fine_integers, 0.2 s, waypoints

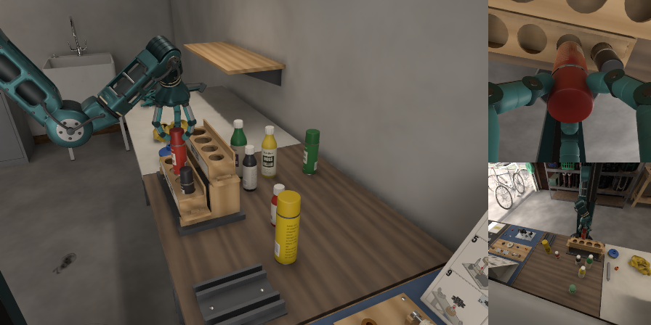R 475 147 248, -1 -1 -100, -21 -98 1, 36, tips 0 -26 151, 23 13 151, -23 13 152. Base. Camera 425 -741 619, 24 85 -47, 96 -28 -1
47481,14721,24806,31175,-3270,-85,3594,0,-2571,15139,2303,1329,15137,-2296,1325,15159,0,0,0

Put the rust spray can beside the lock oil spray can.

47659,14861,23302,31168,-3258,-93,2127,0,-624,14261,-197,-471,13637,305,-275,13658,-12,0,-2
